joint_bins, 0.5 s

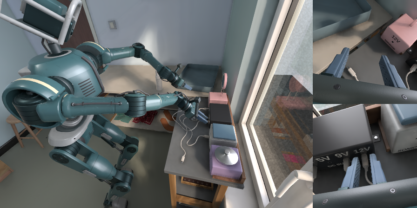R joints 78 -12 -118 44 43 -58 -80, 663 32 48, 75 -17 -64, -23 -97 -1, 20. L joints 81 48 -100 101 -149 73 96, 593 284 124, 67 31 -67, 43 -90 1, 60. Torso joints 346. Base. Camera 472 -572 620, -9 80 -59, 99 4 -10

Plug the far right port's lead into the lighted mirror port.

128 128 128 128 128 128 128 57 126 124 129 126 127 136 135 138 128 128 128 128
